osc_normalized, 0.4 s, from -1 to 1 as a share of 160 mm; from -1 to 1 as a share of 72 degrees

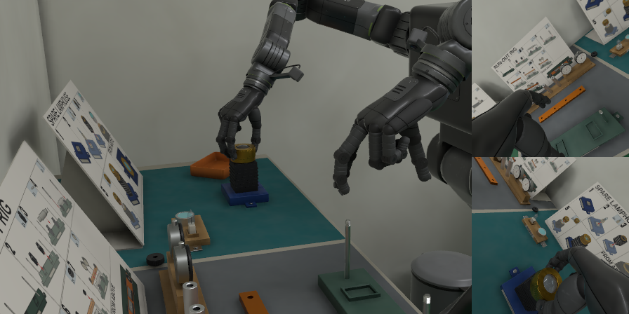R 484 -114 112, 0 0 -100, 89 46 0, 50, tips 14 13 124, 24 79 126, 6 79 126, -10 43 56, -22 42 51. L 411 431 215, 0 0 -100, -100 0 0, 96, tips 15 12 123, 23 -106 124, 6 -106 125, -10 -40 66, -21 -39 60. Base. Camera 746 1104 471, -19 -94 -29, -98 21 -4

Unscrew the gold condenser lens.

[-0.002, 0.001, -0.005, -0.001, 0.000, -0.238, -0.20, 0.000, -0.045, 0.000, 0.002, 0.038, 0.000, 0.000, 0.042, 0.002, 0.000, 0.000, 0.000, 0.000, 0.000, 0.000, 0.000, 0.000, 0.000, 0.000, 0.000, 0.000, -1.00, 0.000, 0.000, 0.000, 0.000, 0.000, 0.000, 0.000, 0.000, 0.000, 0.000, 0.000, 0.000, 0.000, 0.000, 0.000, 0.000, 0.000, 0.000]
